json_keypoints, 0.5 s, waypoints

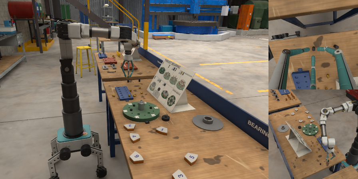R 519 45 880, 0 0 -100, 76 -64 -1, 30, tips 0 -21 199, 19 11 200, -19 11 200. Base. Camera 66 -1620 1434, 27 89 -37, 96 -29 1
{"arm": {"points": [519.7, 44.1, 1000.1, 500.0, 60.8, 880.2, 538.6, 28.3, 880.0], "thumb": [0.0, -21.2, 199.4], "index": [19.2, 11.2, 199.9], "middle": [-18.7, 10.7, 199.7]}, "base": [0.0, 0.0, 0.000]}

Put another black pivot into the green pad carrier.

{"arm": {"points": [520.3, 43.9, 964.6, 505.2, 57.5, 844.6, 535.3, 31.4, 844.5], "thumb": [0.0, -16.2, 199.4], "index": [13.9, 8.0, 199.9], "middle": [-13.7, 7.7, 199.7]}, "base": [0.0, -0.3, 0.000]}
